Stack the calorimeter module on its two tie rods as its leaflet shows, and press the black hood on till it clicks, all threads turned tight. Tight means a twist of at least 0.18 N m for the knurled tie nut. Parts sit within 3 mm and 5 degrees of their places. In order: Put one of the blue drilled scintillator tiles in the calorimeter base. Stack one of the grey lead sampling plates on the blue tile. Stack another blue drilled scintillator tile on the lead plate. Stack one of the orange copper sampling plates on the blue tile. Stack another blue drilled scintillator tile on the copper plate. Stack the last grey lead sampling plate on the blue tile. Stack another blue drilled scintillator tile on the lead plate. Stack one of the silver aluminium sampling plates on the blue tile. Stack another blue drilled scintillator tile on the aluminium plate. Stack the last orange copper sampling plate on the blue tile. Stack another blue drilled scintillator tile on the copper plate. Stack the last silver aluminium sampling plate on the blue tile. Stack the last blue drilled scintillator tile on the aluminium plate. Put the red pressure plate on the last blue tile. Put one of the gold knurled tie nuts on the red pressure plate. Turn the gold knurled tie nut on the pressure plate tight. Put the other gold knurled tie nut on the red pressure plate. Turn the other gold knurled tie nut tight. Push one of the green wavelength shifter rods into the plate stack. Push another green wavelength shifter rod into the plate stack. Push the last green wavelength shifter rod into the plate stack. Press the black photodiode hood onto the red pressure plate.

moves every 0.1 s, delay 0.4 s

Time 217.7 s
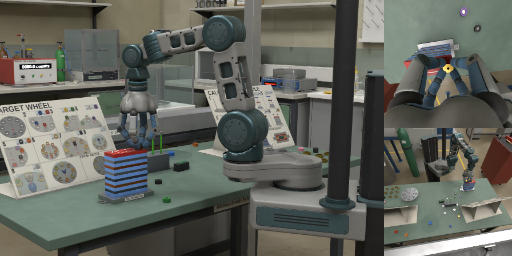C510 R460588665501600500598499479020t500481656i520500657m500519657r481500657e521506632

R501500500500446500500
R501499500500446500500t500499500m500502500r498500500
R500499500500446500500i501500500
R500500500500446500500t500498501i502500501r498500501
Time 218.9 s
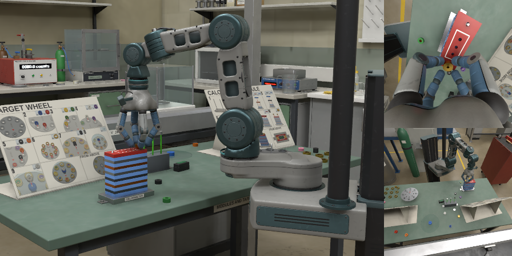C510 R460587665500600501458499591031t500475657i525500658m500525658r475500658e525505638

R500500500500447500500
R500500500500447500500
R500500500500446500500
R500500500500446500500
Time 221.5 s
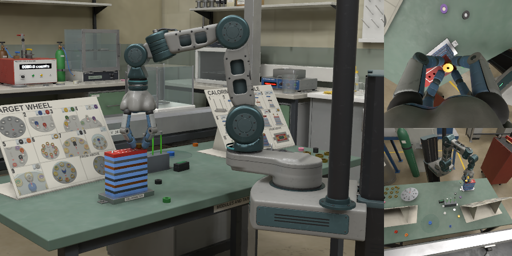C510 R460588665500600500576500435031t500475657i525500657m500525658r475500658e529505657

R500500500500508500500t500505500i495500500m500494500r505500500
R500500500500514500500t500505500i495500500m500499499r506500500
R500500500500530500500t500503499i495500498m500494497r505500498
R500500500500546500500t500508496i486500493m500484492r514500493
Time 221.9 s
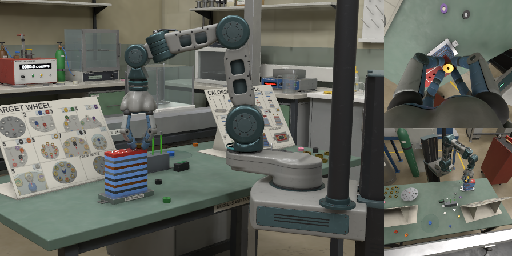C510 R460588665500600500576500435026t500477657i523500657m500523658r477500658e529505657

R500500500500554500500t500513492i478500487m500476487r522500487
R500499500500556500500t500514492i477500486m500476486r523500486
R500499500500556500500i478500487
R500499500500556500500m500477487e497499487
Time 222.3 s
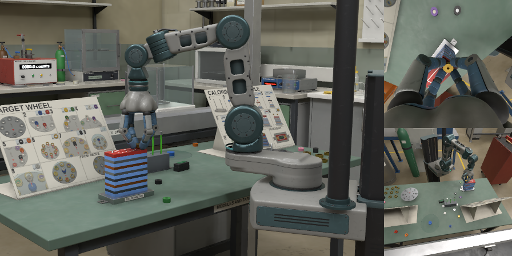C510 R460588665500600500550500413021t500480658i520500658m500520658r480500658e529505656

R500499500500556500500
R500499500500556500500t500512493
R500499500500555500500
R500499500500555500500
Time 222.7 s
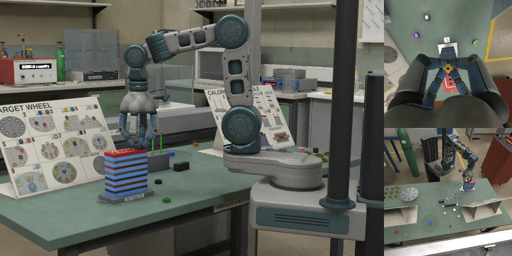C510 R460588665500600500481500402018t500482656i519500657m500519657r482500657e528505652

R500499500500556500500
R500498500500556500500
R500498500500555500500
R500499500500555500500
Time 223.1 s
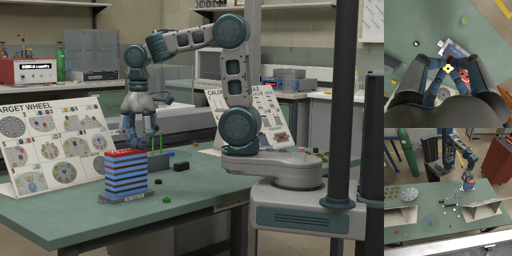C510 R460588665500600500415500447018t500482656i519500657m500518657r482500657e527505647

R500498500500556500500
R500498500500556500500
R500498500500556500500
R500498500500556500500
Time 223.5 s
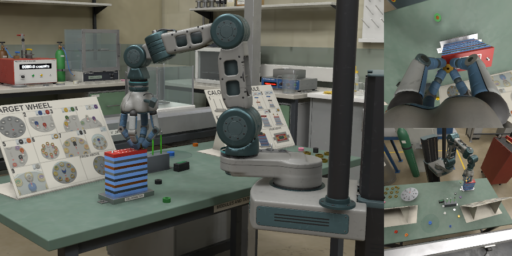C510 R460588665500600500407500536018t500481656i519500657m500518657r482500657e526505643

R500498500500555500500
R500498500500555500500
R500498500500556500500
R500498500500556500500
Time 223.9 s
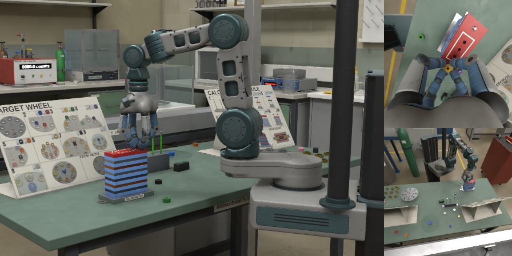C510 R460589665500600500454500589018t500481656i518500657m500518657r482500657e525505639

R500498500500555500500
R500498500500552500500
R500498500501533501500
R500498500501512501500
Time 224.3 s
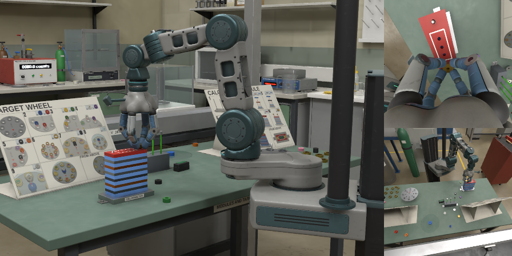C510 R460589665500600500543500590018t500481656i518500657m500518657r482500657e523505636

R500498500500502500500
hold
hold
R500498500500501501500t500519489i468500478m500468479r532500478
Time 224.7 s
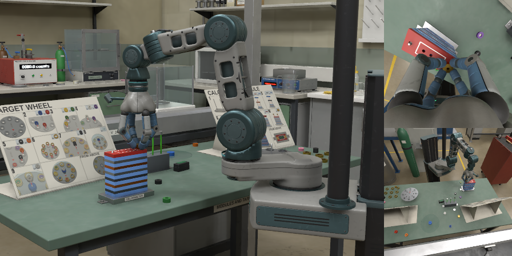C510 R460589665500600500586500551018t500481656i519500657m500518657r482500657e522506634

R500498500500505501500t500522487i464500474m500463475r536500474
R500498500500520500500i464500473m500463474r537500473
R500498500500532500500t500522487
R500498500500525500500i464500473
